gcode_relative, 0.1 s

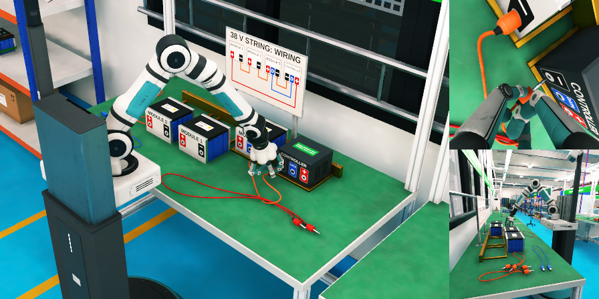R 568 -256 54, 39 0 -92, 6 -100 3, 22, tips 0 -3 144, -20 6 94, 6 25 147, -15 24 152, -26 -8 108. Base. Camera -927 -1485 1394, 60 59 -54, 70 -71 1

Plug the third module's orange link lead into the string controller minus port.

G91 G1 X1.8 Y0.1 Z0.1 A0.6 B1.1 C-0.9 S6.9
